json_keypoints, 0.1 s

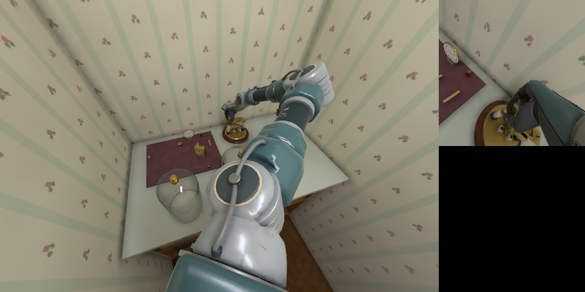R 227 -760 136, 1 1 -100, 71 -70 0, 10, tips 16 30 124, 15 65 125, 6 44 66, -9 40 58, -21 40 53. Base. Head -73 49. Camera 74 -82 698, 20 -63 -75, -95 -30 0
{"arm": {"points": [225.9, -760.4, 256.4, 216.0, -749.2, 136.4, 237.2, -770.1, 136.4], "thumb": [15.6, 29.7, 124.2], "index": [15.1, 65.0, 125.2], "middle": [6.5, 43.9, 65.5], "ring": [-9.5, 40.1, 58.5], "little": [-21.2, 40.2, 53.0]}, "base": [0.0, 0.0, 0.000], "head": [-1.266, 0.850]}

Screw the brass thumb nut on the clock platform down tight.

{"arm": {"points": [225.8, -760.5, 256.5, 219.3, -752.7, 136.5, 233.6, -766.8, 136.5], "thumb": [16.6, 41.7, 121.2], "index": [17.0, 53.1, 122.2], "middle": [6.5, 44.9, 64.3], "ring": [-10.2, 41.6, 57.9], "little": [-21.6, 41.2, 52.4]}, "base": [0.0, -0.1, 0.000]}
